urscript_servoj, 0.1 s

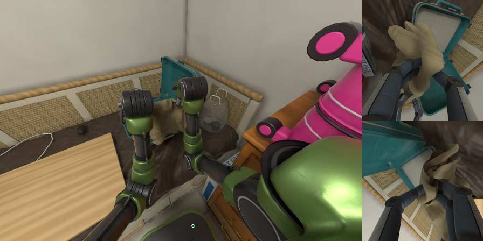R joints -1 39 135 -10 -105 -168, 591 -230 365, 50 4 -86, -83 29 -47, 2, tips 0 -2 142, 12 20 144, -12 14 148. L joints -39 43 122 -35 -101 -149, 568 -70 365, 46 -24 -86, 88 27 39, 3, tips 0 12 146, 12 -7 147, -12 -10 146. Torso joints 238. Base. Head -24 44. Camera 109 -35 725, 65 -29 -70, -41 -91 0
servoj([-0.0109, 0.6767, 2.3642, -0.1726, -1.8321, -2.9342]) # right
rq_move(251) # right
set_thumb([0.000, -0.002, 0.142]) # right
set_index([0.012, 0.020, 0.144]) # right
set_middle([-0.012, 0.014, 0.148]) # right
servoj([-0.6747, 0.7507, 2.1234, -0.6164, -1.7683, -2.5996]) # left
rq_move(248) # left
set_thumb([0.000, 0.012, 0.146]) # left
set_index([0.012, -0.007, 0.147]) # left
set_middle([-0.012, -0.010, 0.146]) # left
set_torso([0.238])
set_base([0.000, 0.000, 0.0000])
set_head([-0.4196, 0.7678])

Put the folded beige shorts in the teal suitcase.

servoj([-0.0120, 0.6698, 2.3656, -0.1771, -1.8259, -2.9352]) # right
rq_move(255) # right
set_thumb([0.000, 0.019, 0.129]) # right
set_index([0.012, 0.007, 0.140]) # right
set_middle([-0.012, -0.015, 0.134]) # right
servoj([-0.6725, 0.7442, 2.1291, -0.6127, -1.7656, -2.5964]) # left
rq_move(255) # left
set_thumb([0.000, -0.019, 0.128]) # left
set_index([0.012, 0.018, 0.133]) # left
set_middle([-0.012, 0.013, 0.134]) # left
set_base([0.000, 0.000, -0.0002])
